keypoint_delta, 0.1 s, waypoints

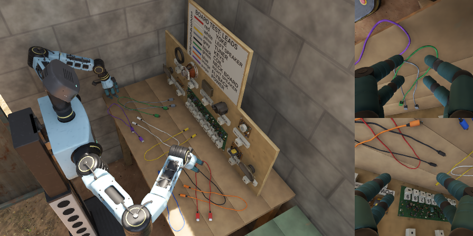R 60 1122 720, 25 89 39, -85 0 53, 66, tips 18 -41 131, 19 41 131, -19 41 131, -19 -41 131. L -387 1227 1285, 24 97 1, -5 0 100, 29, tips 19 23 131, 19 -23 131, -19 -23 131, -19 23 131. Base. Camera 1318, 0 75 66, 100 0 0

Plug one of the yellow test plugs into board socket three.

R500500500505499496498499502t500501500i500500500m500500500r500500500 L499496501501500503501500494t500500500i500499500m500499500r500500500 B500500500
